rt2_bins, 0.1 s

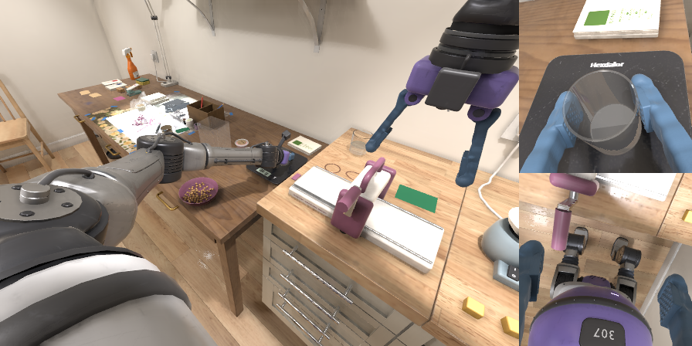R 440 68 1131, 0 0 -100, 0 -100 0, 100. L 721 484 803, 83 24 -50, 27 -96 0, 44. Camera 103 58 1310, 58 52 -63, 67 -74 0

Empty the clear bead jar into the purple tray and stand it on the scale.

0 128 128 128 128 128 128 0 128 128 128 128 128 128 167
